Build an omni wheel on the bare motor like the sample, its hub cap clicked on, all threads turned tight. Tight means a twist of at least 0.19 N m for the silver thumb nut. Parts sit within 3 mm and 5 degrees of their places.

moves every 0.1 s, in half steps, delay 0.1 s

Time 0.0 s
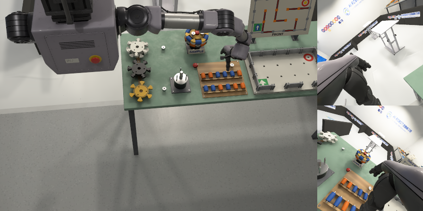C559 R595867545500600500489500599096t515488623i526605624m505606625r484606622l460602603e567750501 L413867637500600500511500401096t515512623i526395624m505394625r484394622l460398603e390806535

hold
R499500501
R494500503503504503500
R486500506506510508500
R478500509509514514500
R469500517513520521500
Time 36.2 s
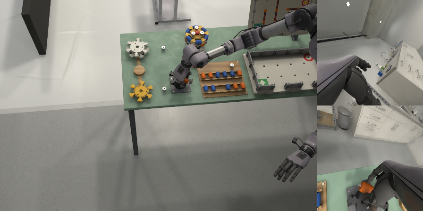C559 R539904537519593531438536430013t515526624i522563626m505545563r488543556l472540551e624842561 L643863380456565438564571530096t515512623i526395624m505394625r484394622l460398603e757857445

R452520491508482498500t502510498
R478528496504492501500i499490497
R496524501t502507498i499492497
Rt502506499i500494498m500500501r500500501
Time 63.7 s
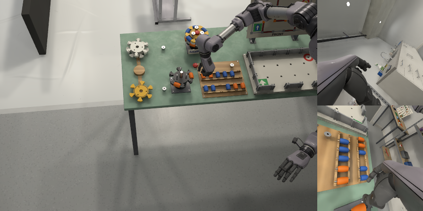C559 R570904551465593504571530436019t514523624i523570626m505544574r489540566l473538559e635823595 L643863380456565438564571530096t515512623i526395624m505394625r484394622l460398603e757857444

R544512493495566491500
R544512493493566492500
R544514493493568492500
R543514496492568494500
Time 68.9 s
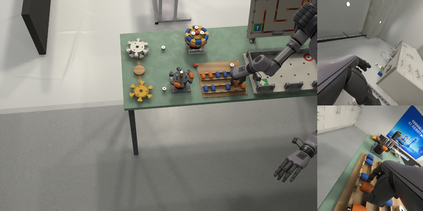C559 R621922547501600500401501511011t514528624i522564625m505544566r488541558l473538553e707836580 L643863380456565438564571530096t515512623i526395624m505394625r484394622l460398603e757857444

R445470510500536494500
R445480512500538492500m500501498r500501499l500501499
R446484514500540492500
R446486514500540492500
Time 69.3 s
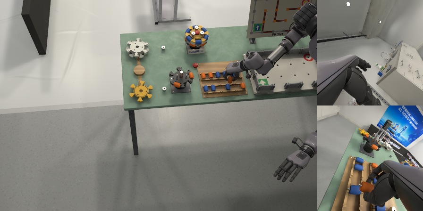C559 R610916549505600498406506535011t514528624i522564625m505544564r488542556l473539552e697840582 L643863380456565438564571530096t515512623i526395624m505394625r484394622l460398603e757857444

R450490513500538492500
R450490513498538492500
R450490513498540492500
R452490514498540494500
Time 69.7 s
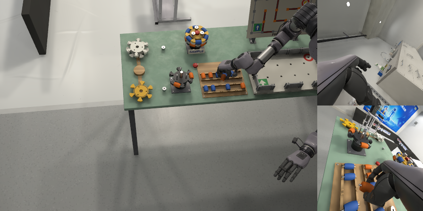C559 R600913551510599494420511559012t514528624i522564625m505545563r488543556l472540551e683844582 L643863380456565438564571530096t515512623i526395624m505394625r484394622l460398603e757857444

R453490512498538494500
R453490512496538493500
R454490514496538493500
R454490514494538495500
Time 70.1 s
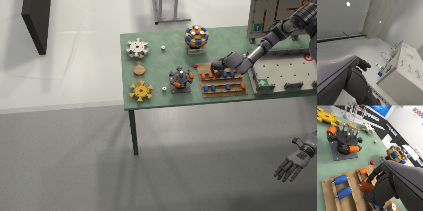C559 R590911554513599489441517579012t514528624i522564625m505545563r488543556l472540551e669846581 L643863380456565438564571530096t515512623i526395624m505394625r484394622l460398603e757857444

R456492513494538495500
R456490513494538495500
R456490513494538495500
R454490514494538495500
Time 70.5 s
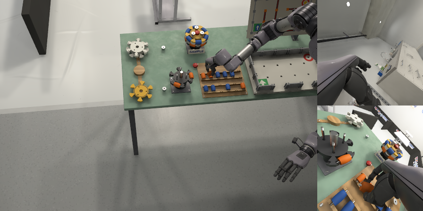C559 R581909556512597481465522591012t514528624i522564625m505545563r488543556l472540551e657845581 L643863380456565438564571530096t515512623i526395624m505394625r484394622l460398603e757857444

R454490514493538496500
R456490513493538498500
R455490516493538498500
R454492514493538498500
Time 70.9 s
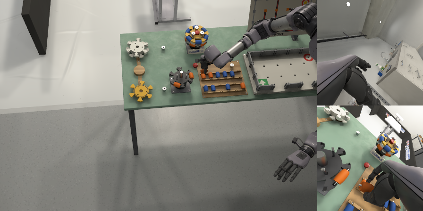C559 R571907559508596473492527596012t514528624i522564625m505545563r488543556l472540551e645842580 L643863380456565438564571530096t515512623i526395624m505394625r484394622l460398603e757857444

R452490514492538500500
R452490514492538500500
R452490514494538500500t504512497l500501499
R450492513494538500500
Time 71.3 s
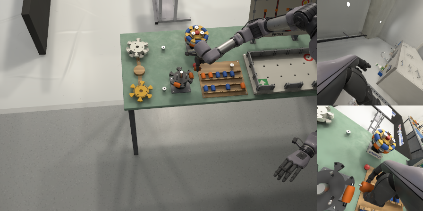C559 R561906561500594466518533593012t514528624i522564625m505545563r488543556l472540551e635839578 L643863380456565438564571530096t515512623i526395624m505394625r484394622l460398603e757857444

R448494513492538502500
R446500516492538502500
R448508515494536502500
R462520507497522503500
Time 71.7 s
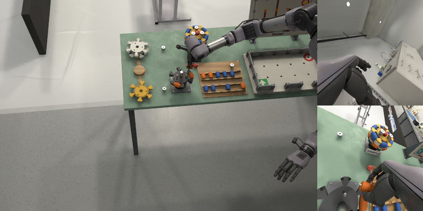C559 R550904564490592463543538582012t516528624i522564625m505545563r488543556l472541551e625837572 L643863380456565438564571530096t515512623i526395624m505394625r484394622l460398603e757857445

R482528503499510502500
R496520501
hold
hold
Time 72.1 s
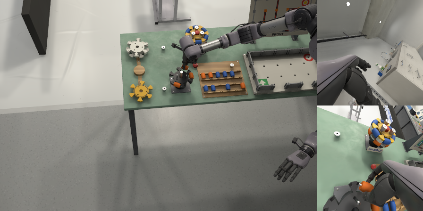C559 R545909565485591462551540576012t516528624i522564625m505545563r488543556l472541551e620837565 L643863380456565438564571530096t515512623i526395624m505394625r484394622l460398603e757857445

hold
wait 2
Rt501512497
hold
hold
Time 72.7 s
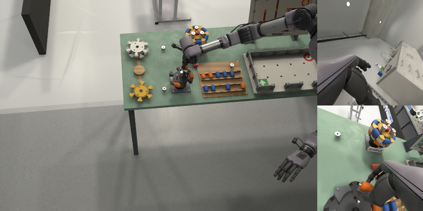C559 R544909565485591462551540576012t516528624i522564625m505545563r488543556l472541551e620837565 L643863380456565438564571530096t515512623i526395624m505394625r484394622l460398603e757857444

R501502502
R501506502500498500500
R501510502
R500510500
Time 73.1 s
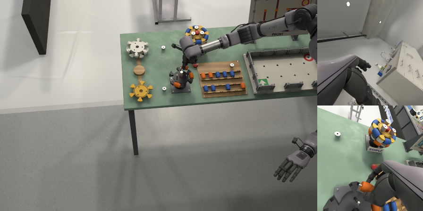C559 R545909566485591462550540577012t515528624i522564625m505545563r488543556l472541551e620837565 L643863380456565438564571530096t515512623i526395624m505394625r484394622l460398603e757857444

R500510500
R498510501
R500510500
R500512500
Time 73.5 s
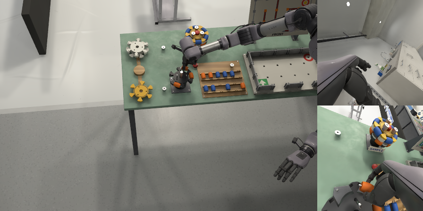C559 R544911566485591462550540577012t515528624i522564625m505545563r488543556l472541551e620837564 L643863380456565438564571530096t515512623i526395624m505394625r484394622l460398603e757857444

R501512498
R499512498
R500508500
R500500500
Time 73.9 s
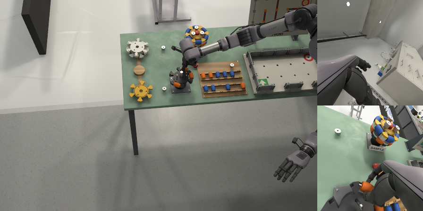C559 R544914565485591462550540577012t515528624i522564625m505545563r488543556l472541551e619838562 L643863380456565438564571530096t515512623i526395624m505394625r484394622l460398603e757857444

hold
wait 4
Ri499489496
Rt501506499i499495499
Rt500499500i500500501
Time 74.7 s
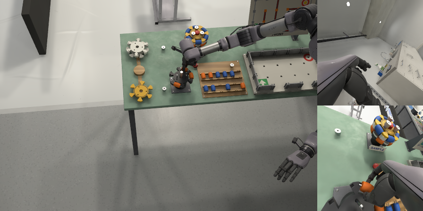C559 R544914565485591462550540577012t515528624i522564625m505545563r488543556l472541551e619838562 L643863380456565438564571530096t515512623i526395624m505394625r484394622l460398603e757857444

Ri500501500
Rt500499500
Rt500499500i500500499
Rt500498500i500501500
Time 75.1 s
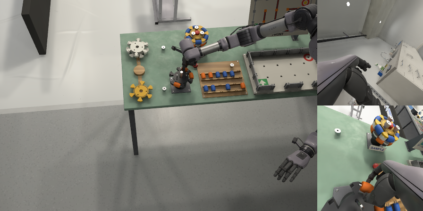C559 R545914565485591462550540577014t515526624i522566626m505545563r488543556l472541551e619838562 L643863380456565438564571530096t515512623i526395624m505394625r484394622l460398603e757857444

Rt500496500i500504500
hold
Rt500498500m500499503r500499503l500499502
Rm500499506r500498506l500499504
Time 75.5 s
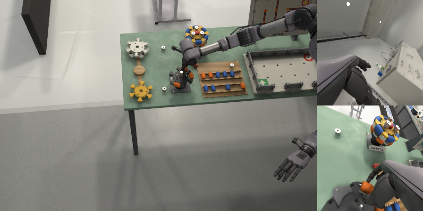C559 R544914565485591462550540577020t515523624i522569626m505545563r488543556l472541551e619838562 L643863380456565438564571530096t515512623i526395624m505394625r484394622l460398603e757857444

R501482502m500500507r500497507l500499504
R501456502m500500506r500499506l500499505
R513438500504490499500m500500506r500500504l500499504
R531432493506472498500r500500503l500499504
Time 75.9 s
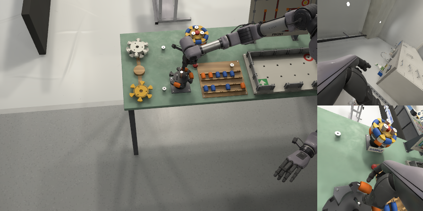C559 R545908566485591462550540577020t515522624i523570626m505544570r489540564l473539556e620837565 L643863380456565438564571530096t515512623i526395624m505394625r484394622l460398603e757857444

R561454486507454496500l500499503
R586482481510442497500
R601508476512436497500
R603520476512434499500
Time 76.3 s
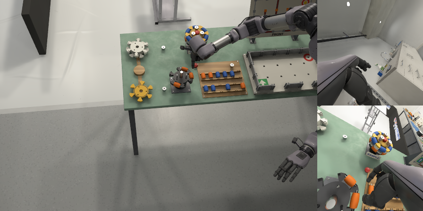C559 R559900563498594467521533592020t515522624i523570626m505544574r489540566l473538560e631836579 L643863380456565438564571530096t515512623i526395624m505394625r484394622l460398603e757857444

R597524475513434500500
R594526478513434502500
R594526478512434505500
R591524477511434507500
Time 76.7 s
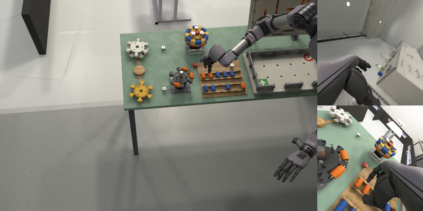C559 R579905558511597478475524594020t515522624i523570626m505544574r489540566l473538560e650840585 L643863380456565438564571530096t515512623i526395624m505394625r484394622l460398603e757857444

R592524479509434508500
R596526478509432508500
R598526477507432510500
R598526477506434513500
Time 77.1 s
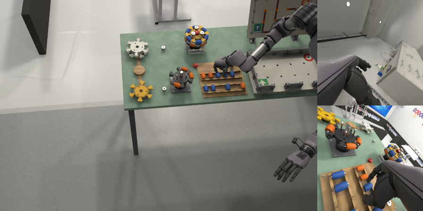C559 R599910555513599491433515573020t515522624i523570626m505544574r489540566l473538560e675843585 L643863380456565438564571530096t515512623i526395624m505394625r484394622l460398603e757857444

R602528478504434513500
R604528479504434513500
R602530478501438512500
R596532480499444511500
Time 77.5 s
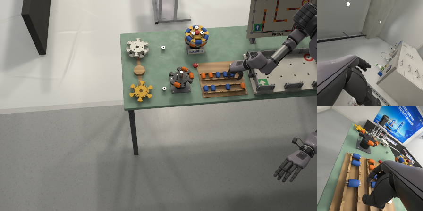C559 R620915550505600501406505534020t515522624i523570626m505544574r489540566l473538560e703838581 L643863380456565438564571530096t515512623i526395624m505394625r484394622l460398603e757857444

R579532485497458509500
R552532491495474506500
R525524495496486501500
hold
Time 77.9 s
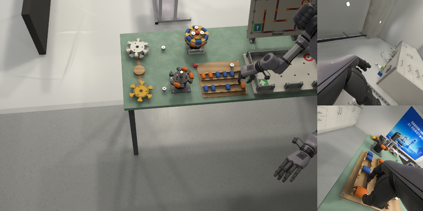C559 R633922547500600501400499507020t515522624i523570626m505544574r489540566l473538560e717830579 L643863380456565438564571530096t515512623i526395624m505394625r484394622l460398603e757857444

hold
hold
hold
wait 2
R498516501500502500500
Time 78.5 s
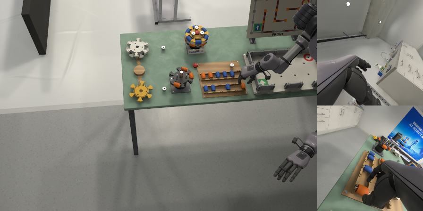C559 R634922547500600500400500506020t515522624i523570626m505544574r489540566l473538560e717829580 L643863380456565438564571530096t515512623i526395624m505394625r484394622l460398603e757857444

R498530499
R499536498
R500530500
R500518500
